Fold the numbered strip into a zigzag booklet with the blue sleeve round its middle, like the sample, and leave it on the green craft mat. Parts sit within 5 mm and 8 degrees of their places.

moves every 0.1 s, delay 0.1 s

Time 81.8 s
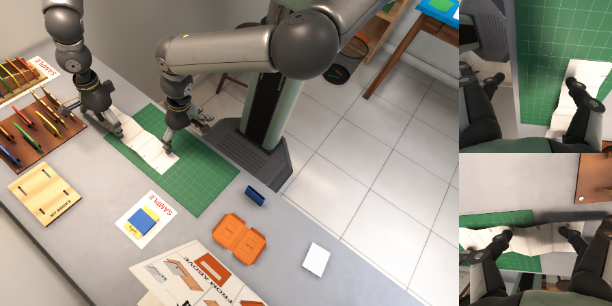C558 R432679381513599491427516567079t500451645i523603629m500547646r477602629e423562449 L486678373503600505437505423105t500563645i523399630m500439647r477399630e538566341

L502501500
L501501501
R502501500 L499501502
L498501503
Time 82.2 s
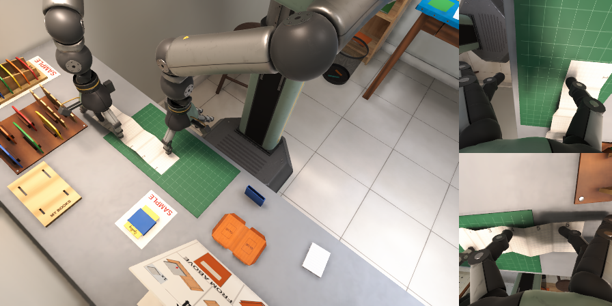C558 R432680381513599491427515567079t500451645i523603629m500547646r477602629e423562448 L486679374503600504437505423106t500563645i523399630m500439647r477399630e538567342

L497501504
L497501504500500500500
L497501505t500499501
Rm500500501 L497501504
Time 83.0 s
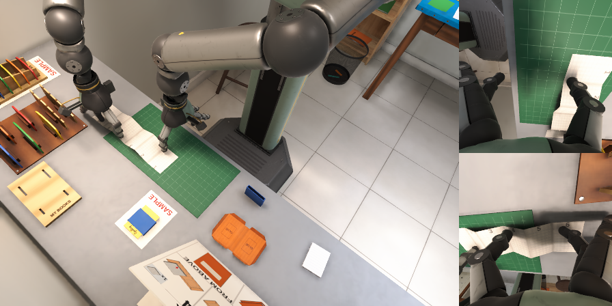C558 R432680381512599491427515567079t500451645i523603629m500547647r477602629e423562448 L483679376502600503437504423107t500565645i523399630m500439647r477399630e536567344

Lt500496501
hold
R501501501 L498501504
R500501501500500498500 L494501508
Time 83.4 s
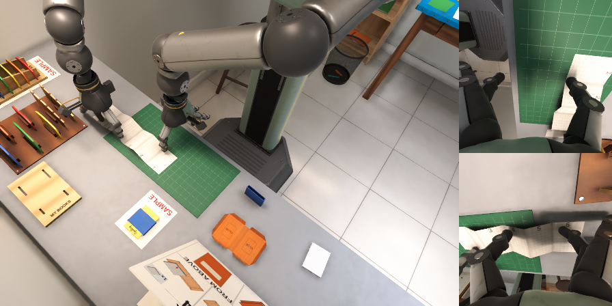C558 R432679381512599491427515567079t500451645i523603629m500547647r477602629e423562448 L482679376502600503437504423106t500563645i523399630m500439647r477399630e535568344

L490501512t500497500
R501501501499501499500 L487501514
R500501500499504499500 L486501515
R499501499500508499500 L487501514
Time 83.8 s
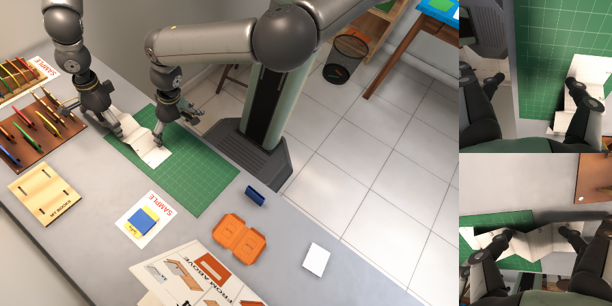C558 R431679381514599491429516569079t500451645i523603629m500547647r477602629e423563449 L477679381502600503437504423105t500562645i523399630m500439647r477399630e530569349

R498501498500512499500 L489501512
R497501497499513500500 L491501511
R497501498499513500500m500502500 L493501509t500499501
R498501498500511499500 L495501508
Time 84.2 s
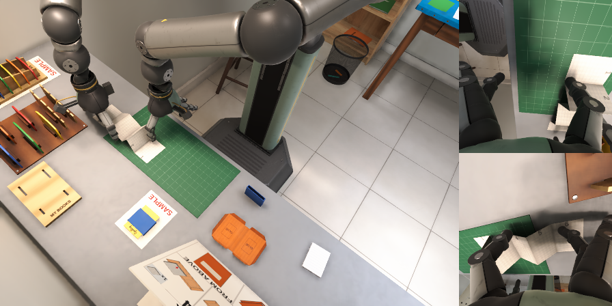C558 R430679380511599488443516581078t500451645i523603629m500546647r477602629e422564450 L472679385502600503437504423104t500562645i523399630m500439647r477399630e527570354

R499501499500506499500 L498501504t500499501
hold
Rm500503500 Lt500499500
hold
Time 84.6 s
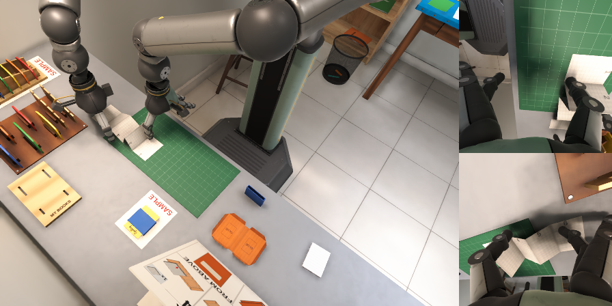C558 R429679380511599488447516584079t500450645i523603629m500547646r477602629e422565450 L471679386502600503437504423105t500563645i523399630m500439647r477399630e526570355

Rt500502500m500499500 L501501501
R501501501500501500500t500505500m500495500 L498501503
R500502502 L495500506
R500501503499502500500m500494500 L491500511
R500501503499503499500t500503500m500494500 L488501514
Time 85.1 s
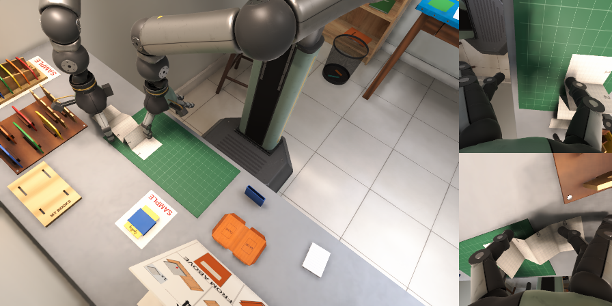C558 R428680380511599488448516584073t500454645i523603629m500545646r477602629e422565451 L469679387502600504437504423105t500562645i523399630m500439647r477399630e524570357

R499501502500503499500m500495500 L485501516
R499501502500503500500t500503500m500495501 L483500517502501501500
R499501502499504500500t500505500m500495501 L483500517504500503500
R499501502499504500500m500495501 L484500517506500506500
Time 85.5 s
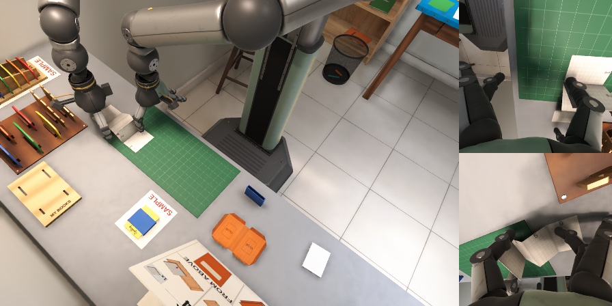C558 R428680381511599488453516587065t500456645i523603629m500539646r477602629e421565452 L461679394501600505436504423105t500563645i523399630m500439647r477399630e520572364

R499501502500504500500t500505500m500495500 L484500517507500507500
R499501502500504500500t500505500m500495500 L485500515507500507500
R499501503500505500500t500505500m500495500 L487501513507500506500
R499501503499504500500t500505500m500496501 L490502512506501505500
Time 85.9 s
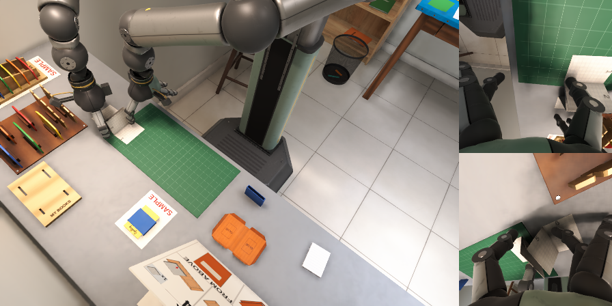C558 R426680382509599487458516589053t500461645i523603629m500532646r477602629e421566453 L454679400491599513437504423105t500563645i523399630m500439647r477399630e521574363

R500501504499498500500t500505500m500496501 L492502510505501504500
R502501505500490500500t500505500m500496501 L495502507504500503500
R503501505500485500500t500505500m500496501 Lt500498501
R503500504500483500500t500505500m500496501
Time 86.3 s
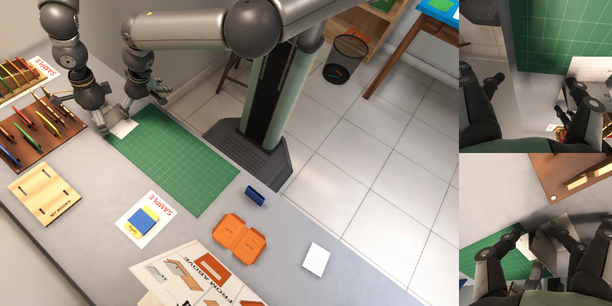C558 R426681384510599487452516586041t500466645i523603629m500525646r477602629e421565454 L450679403484597517436504423106t500563645i523399630m500439647r477399630e521576362

R503499504500482500500t500505500m500496501 L502502501501501499500
R502498504501483500500t500505500m500496500
R503496502502485501500t500505500m500496500
R503492500503489503500t500505500m500495500 L501501500t500497501
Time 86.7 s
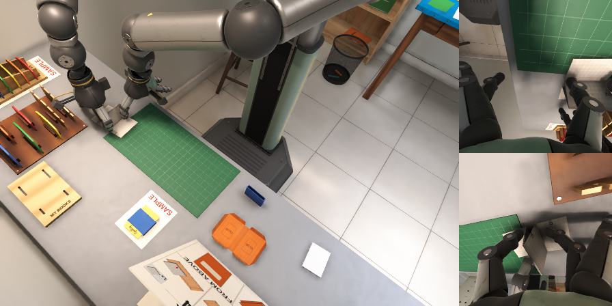C558 R427680386513599492432515571031t500472645i523603629m500520646r477602629e421563452 L450680403484597517436503423106t500564645i523399630m500439647r477399630e521576363

R503488499503494504500t500505500
R503487499504497504500t500505500m500495500
R502487499504498504500t500505500m500495500
R501488499504499505500t500505500m500495500
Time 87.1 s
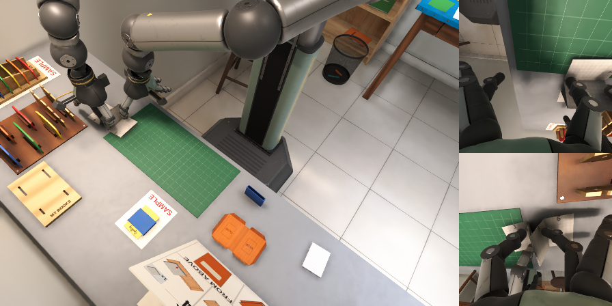C558 R427676385508600497425508565022t500477645i523603629m500516647r477602629e423558448 L450679403484597518436504423106t500563645i523399630m500439647r477399630e521576363

R502491499503499504500t500505500m500495500
R502493499502498502500t500505500m500494500
Rt500505500m500494500
Rt500505500m500494499
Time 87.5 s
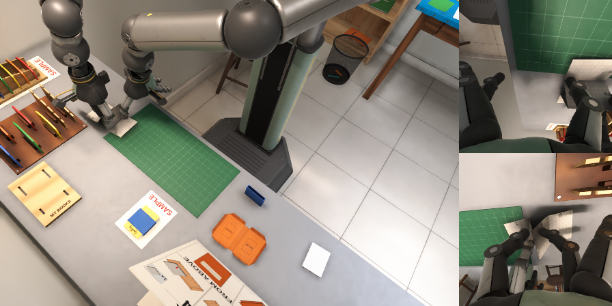C558 R427672385503600501423502564013t500481645i523603629m500512647r477602629e424556445 L450679403484597518436504423106t500563645i523399630m500439647r477399630e521576363

R500499501t500505500m500499499 L502500501
Rt500501500m500497499 L502499501
Rt500505498i500498502m500489495r500498502 Lt500497500
Rt500510495i500495504m500479490r500494505
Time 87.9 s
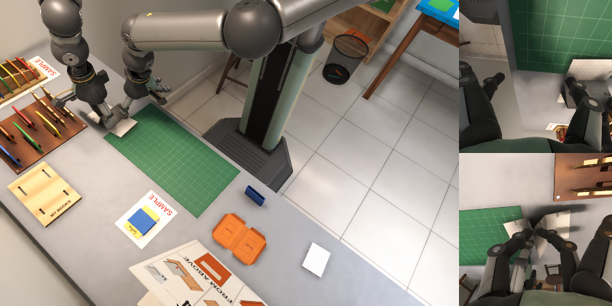C558 R427672385503600501423502564007t500485645i523603629m500509647r477602629e424556446 L450679403485597518436504423106t500563645i523399630m500439647r477399630e521576363

Rt500514493i500492507m500476487
Rt500514493m500481490r500494505
Rt500514494i500494505r500494505
Ri500493505r500493505 Lt500499500
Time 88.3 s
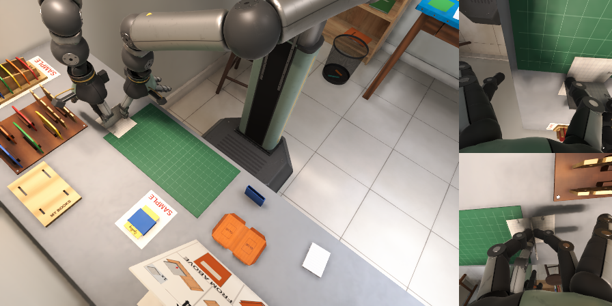C558 R427672385503600501423502564000t500488643i523596635m500502644r477596634e424556446 L450679403485597518436504424105t500562645i523399630m500439647r477399630e521576363

Ri500494504r500493505
Rr500493504
R501499500i500496503r500493504 Lt500498500m500501500
Ri500495503 L504497498501500500500t500496500m500504500
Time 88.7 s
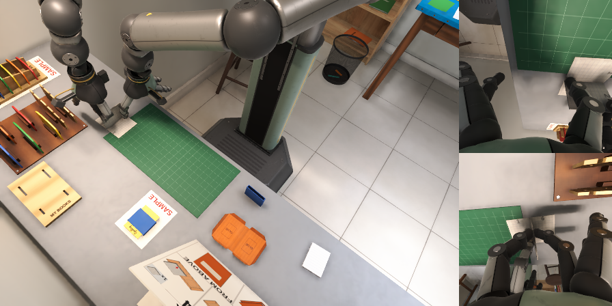C558 R427672385503600501423502564000t500488643i523590639m500503645r477589639e424556446 L450679403485597518436504424105t500562645i523399630m500439647r477399630e521576363

R501498500r500494503 L508492495502500501500t500492500m500508500e506494488
R502494500i500499500r500495503 L512488490503499503500t500490500m500510500
R502487500i500499500r500495502 L516486486504499504500t500490500m500511500
R503476501500503500500i500498501m500483491r500496502 L518487484505500505500m500512500
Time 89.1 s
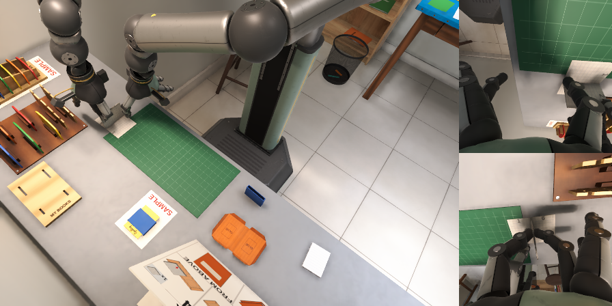C558 R427671385503600501423502564000t500488643i523585642m500503645r477582644e424555446 L453676401482596521436505423089t500555645i523399630m500447647r477399630e528573353

R503466502500509500500i500496502 L519490484506500506500t500494500m500512500
R503467504501518500500 L513495483507499507500t500495500m500512500
R505476505501527500500e498491508 L504499483507499507500t500493500m500512500
R505485505501531500500i500497501r500499500e498496507 L498500482507499507500t500492500m500512500
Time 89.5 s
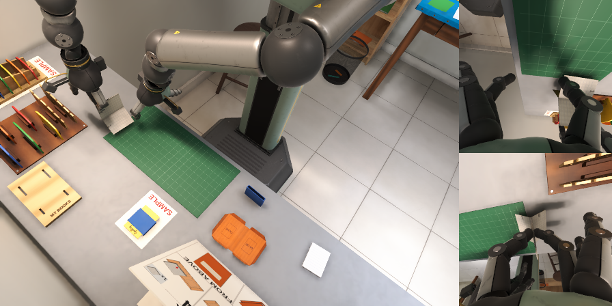C558 R428658386503600501437501578000t500488643i523582643m500503645r477579645e422549451 L459673393473592529436505423069t500548645i523399630m500461647r477399630e540575341

R504490505501532500500e498502505 L496500482507499507500t500491500m500512500
R504493505500532499500e497503508 L497501481507500507500t500491500m500505500
R506494505500532500500i500498501e497505507 L497501482506500507500t500490500m500505500
R506495505501533500500e498507504 L497501482506499507500t500489500
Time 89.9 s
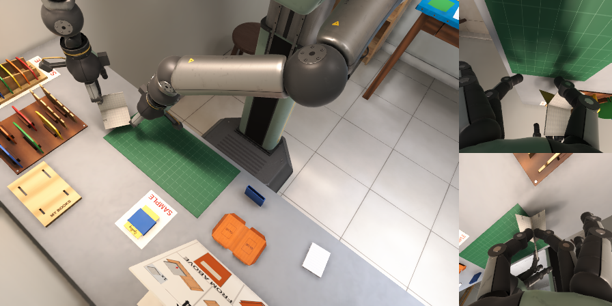C558 R429654388504600500481501598000t500488643i523579644m500503645r477577645e421549455 L457673385463585537436506423050t500539645i523399630m500472647r477399630e549578336

R506496505501532499500e498506504 L497501482507499507500t500495500m500501500
R504497505501531500500e498504505 L497502482507499507500t500496499i500500499m500509498r500500499
R504497505501532500500 L496502483507499508500t500499500i500499499m500501500r500499499
R505497505500530500500 L494502488506500507500t500496500
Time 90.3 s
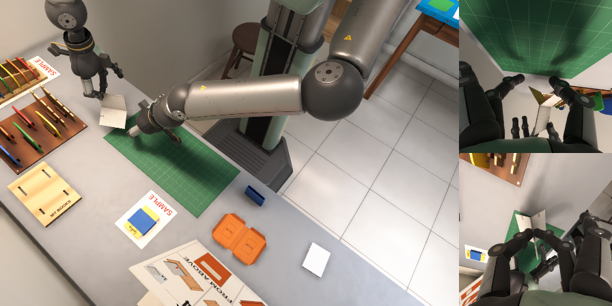C558 R431653390503600499524500597000t500488643i523578645m500503645r477578645e420551458 L456674378455578544436506423040t500533645i523399631m500475646r477399631e555582334

R505497504500526500500 L491502494505500505500t500496500i500497497r500497497
R504498504501520500500 L488502503503499503500t500499500m500499500
R502499502500512500500 L487501510t500494499i500499499m500510498r500499499
R501499502500506500500 L488500512t500498500i500497497m500499500r500497497
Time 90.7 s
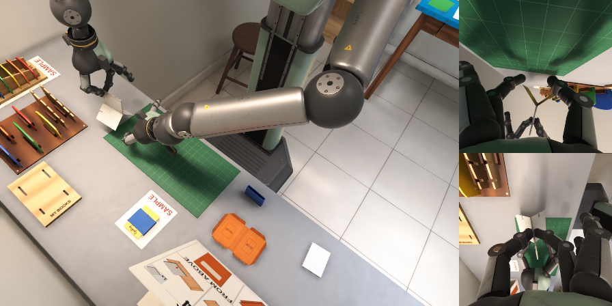C558 R432652392503600499561500579000t500488643i523578645m500503645r477578645e419553460 L451675376448570549437507423036t500530645i523401632m500475646r477401632e555587335

L488499512
L491499510
R502499500 L495499506i500497498r500497498
L499499503
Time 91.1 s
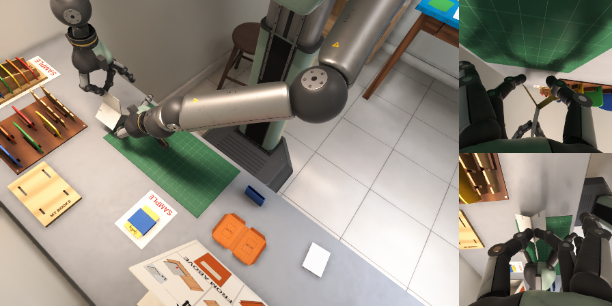C558 R432652392503600499563499577000t500488643i523578645m500503645r477578645e419553461 L445675380448570548437506423034t500527645i523401633m500475646r477401633e550588338

Rt500513494m500484492 Li500496496r500496496
hold
Li500498498r500498498
L501499501
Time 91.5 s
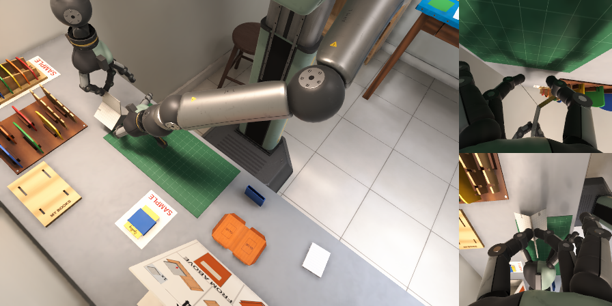C558 R432652392503600499563499577000t500489643i523578645m500503645r477578645e419553460 L445675381448570548437506423035t500528645i523398629m500474646r477398629e550588338

R501505500 L501498501
R501513501500501500500 L500497500499501501500
R502522501 L500497499
R502526500 L501498500
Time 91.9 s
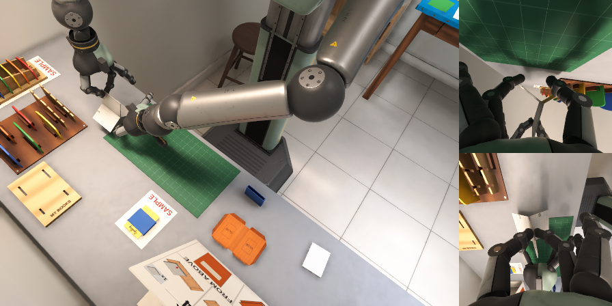C558 R432656392503600499564499577000t500489643i523578645m500503645r477578645e419556460 L445674381448570548436505423035t500528645i523397629m500474646r477397629e550587338

R501528500
R501528500t500514493m500482491e502515492
R501523501e502510492
R501517501 Lt500499500
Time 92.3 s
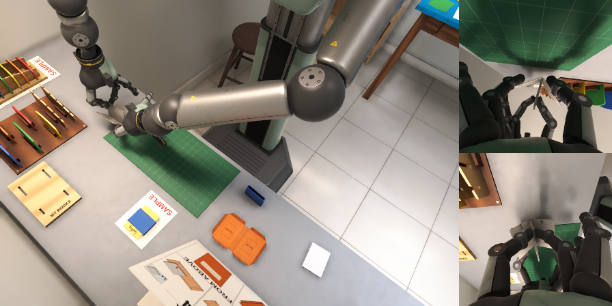C558 R432669392503600499564499577000t500489643i523578645m500503645r477578645e419562457 L445674381448570548436505423036t500528645i523397629m500474646r477397629e550587338

R501508500
hold
hold
R502499500t500512494m500484492
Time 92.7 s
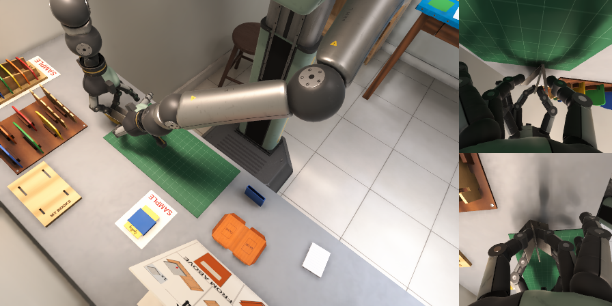C558 R432672392503600499564499577000t500489643i523578645m500504645r477578645e420563457 L445674381448571548436505423036t500528645i523397629m500474646r477397629e550587338

Rt500506498m500493497
Rt500499500m500500501
Rm500501500 Lt500498500
hold
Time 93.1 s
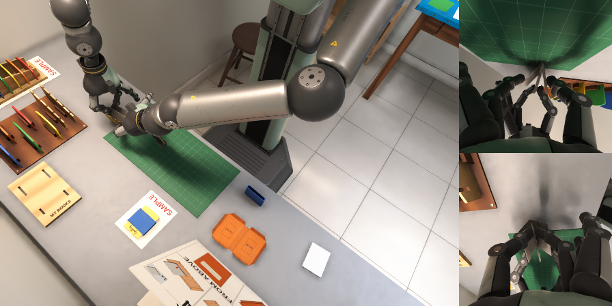C558 R432672392503600499564499577000t500487644i523578645m500505647r477578645e420563457 L445674381448570548436505423035t500527645i523397629m500474646r477397629e550587338

Rt500499500m500500499 Lt500499500
Rt500498499m500501499
Rt500497499m500503499 Lt500501500
hold
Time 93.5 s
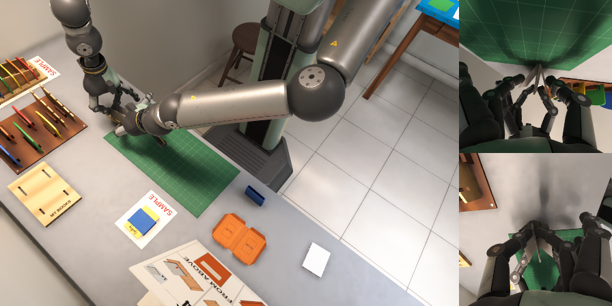C558 R432672392503600499564499577003t500486643i523578645m500506645r477578645e420563457 L445674381448570548436505423034t500526645i523397629m500474646r477397629e550587338

Rt500498500m500502500
Ri500503499r500503499
R498499503
R494498507
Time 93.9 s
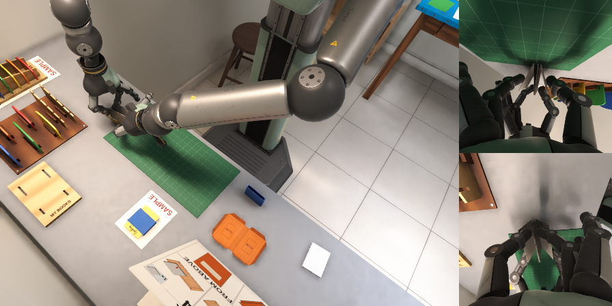C558 R432672392503600499564499577006t500484643i523580644m500508645r477580644e419563457 L445674381448570548436505423035t500527645i523397629m500474646r477397629e550587338

R490497510t500499501i500508495m500503501r500508495
R488496513i500512493m500505501r500514492
R490496510t500500501i500514492r500515491
R497497504t500501501i500513491r500515490
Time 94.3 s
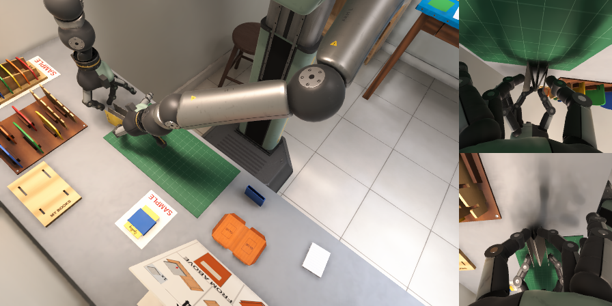C558 R427671397503600499564499577011t500483644i523591638m500512646r477592638e418562462 L445674381448571548436505423035t500527645i523397629m500474646r477397629e550587338

Ri500509493m500502500r500510492
Ri500504497
R501499500i500504496r500503497
Rt500499500i500504497m500502500r500504496
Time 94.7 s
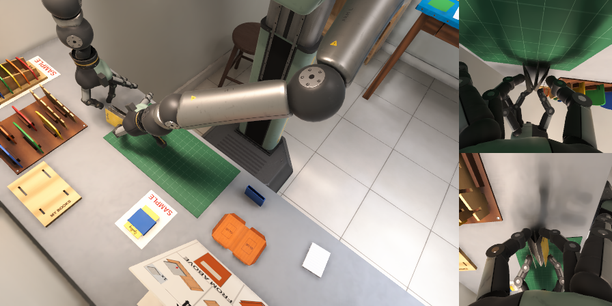C558 R426671397503600499564499577012t500484645i523598633m500514646r477599632e418562462 L445674381448570548436505423035t500527645i523397629m500474646r477397629e550587338

R501498501t500495500i500505496m500505500r500503497 Lt500496500m500503500
R500495501t500492500m500508500 Lt500495500m500505500
R499491502t500489500m500510500
R499489503t500488500m500512500r500503498 Lt500495500m500505500
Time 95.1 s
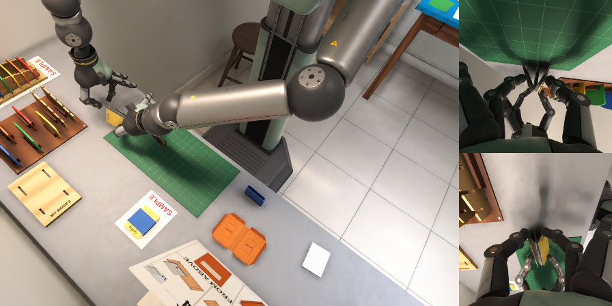C558 R426669397503600499564499577024t500478645i523602630m500520646r477599633e418561463 L445674381448571548436505423029t500524645i523397629m500477646r477397629e550587338

R499488504t500487500m500512500 L501498500t500495500m500505500
R498488504t500487500m500513500r500504496 L501497500t500495500m500505500
R498488503t500487500m500512500 Lt500495500m500505500
R498488503t500487500m500512500 L502498500t500495500m500505500
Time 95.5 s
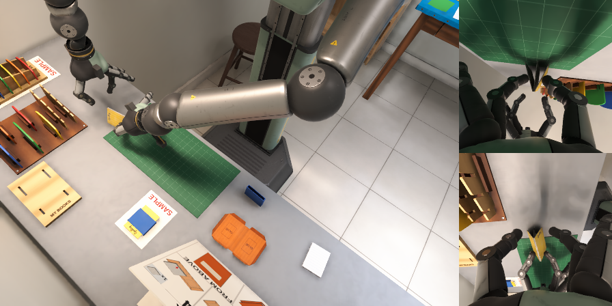C558 R424664399503600498564499577052t500465645i523601630m500534646r477602630e417559465 L445674381448571548436505423019t500519645i523397629m500482647r477397629e550587338

R498488503t500487500m500512500r500501499 L502498500t500495500m500505500
R498487503t500488500m500511500 Lt500495500m500505500
R498487503m500508500 L501498501t500495500m500505500
R498487503 Lt500495500m500505500
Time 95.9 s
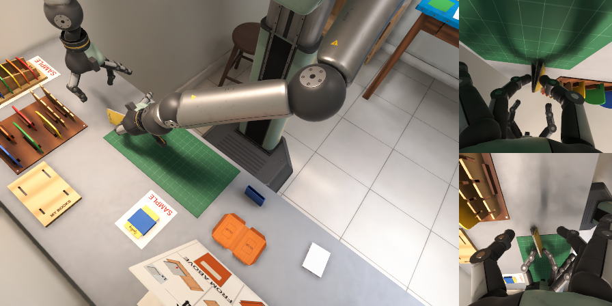C558 R423660400503600498564499577075t500453645i523601630m500546646r477603629e417557467 L445673381448571548436505423010t500515645i523397629m500487647r477397629e550587338

R499488503 Lt500495500m500506500
R498488503 Lt500495500m500506500
R498488503 Lt500494500m500506500
R499489503 Lt500498499m500503498
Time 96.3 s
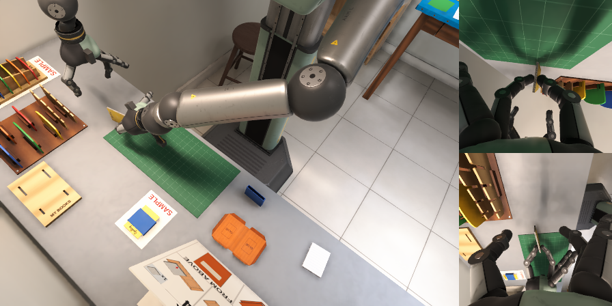C558 R421654401503600499564499577081t500450645i523601630m500549646r477603629e417554470 L445673381448571548436505423001t500510646i523397629m500492648r477397629e550587338

R500492502 L504493498t500494497i500503503m500510495r500503503
R500495501 L507483495t500490494i500506505m500517490r500506505
R504496498500498501500 L512473489499499502500t500487494i500506505m500520490r500506505e515482485
R511497493500495502500 L520467482497499504500t500488494i500506505m500519490r500506505
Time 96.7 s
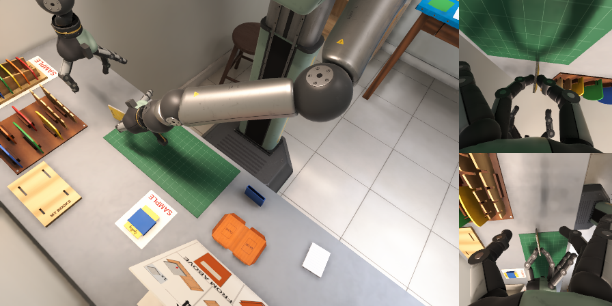C558 R421652401502600498563500578081t500450645i523601630m500549646r477603629e417553471 L447667379447570547436504423000t500509645i523402633m500493646r477402633e554582334

R520497486500491503500e503494481 L528468475495500506500i500506505r500506505
R527497481500487505500 L533475470492500509500i500506505r500506505
R530497478500485506500 L535482468491499511500i500507505r500507505
R531498477499484505500 L535485467490499513500i500506504r500506504
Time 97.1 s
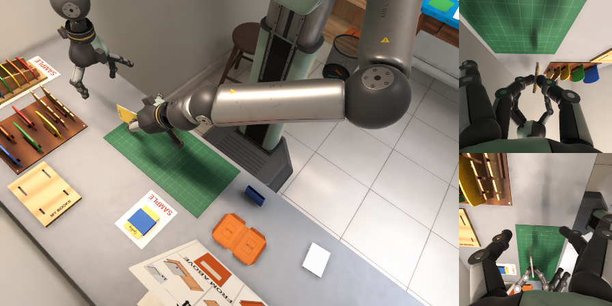C558 R431651394496600498548504588081t500450645i523601630m500549646r477603629e419551461 L461656366438568538438487423000t500509644i523408638m500493646r477408638e574575325

R530498478499484505500 L535487466490499513500
R530497479500484506500 L535489467490499513500i500504502r500504502
R530497478500484506500 L536489466489498514500i500504502r500504502e554497497
R530497479500485505500 L536490467489498513500e551497501
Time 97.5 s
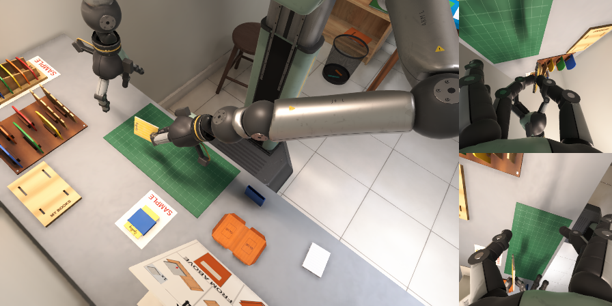C558 R444651384489599495525507597081t500450645i523601630m500549646r477603629e424549448 L476650352425560526444462426000t500509644i523414641m500493646r477414641e598573323

R529498479499485505500 L535491466489499513500i500505502r500505502e549498504
R529498478499484505500 L535492466489499514500
R529498478500484506500 L535491465489499514500i500505502r500505502
R529497479500485506500 L536492466489499514500i500504502r500504502
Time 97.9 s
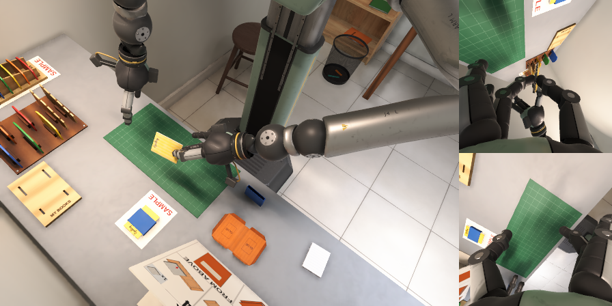C558 R457650375482598491500509600081t500450645i523601630m500549646r477603629e431548434 L492646336414548515455440434000t500509644i523419643m500493646r477419643e621573327

R529497479499485505500 L535492466489498514500
R529497480499485505500e523494472 L534492467489498514500
R528498480500484505500 L533492467488499514500
R528498479500484505500 L534492466488499514500
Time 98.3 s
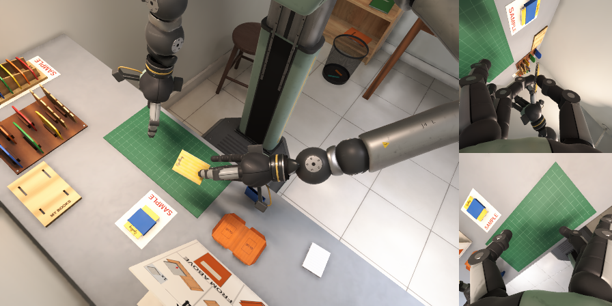C558 R469649366478597487479509597081t500450645i523601630m500549646r477603629e439546425 L506643323406534506469423444000t500509644i523422645m500493646r477422645e633573332

R528498479499485506500 L534492466489498514500
R528498479499484506500 L534492466489498514500e509504506
R528498480499484505500 L534493466489498514500e502505502
R528497480499485505500 L533493466489498514500
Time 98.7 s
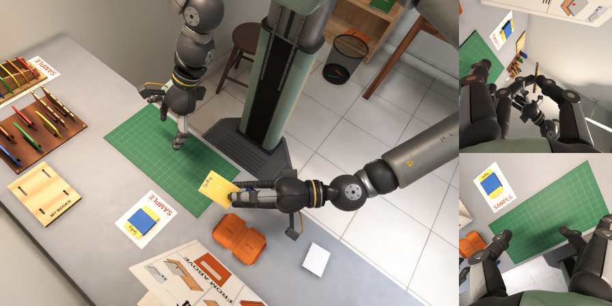C558 R483648356473594479453506588081t500450645i523601630m500549646r477603629e454545413 L524639306401512499489409461000t500509644i523422645m500493646r477422645e641574337

R528497480500485505500 L531493468489499513500
R528497480500484505500 L528493472490499512500
R527498481499485505500 L521494480493499510500
R523498483499487505500 L513496488496499506500
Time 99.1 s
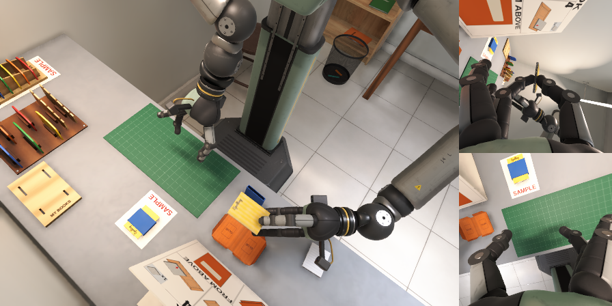C558 R496648347472592472433502575081t500450645i523601630m500549646r477603629e466545406 L537637294400495497505403475000t500509644i523422645m500493646r477422645e639581337

R517498488499490503500 L506497495498499503500
R511498493499494502500
R506499498500497501500
R502499500
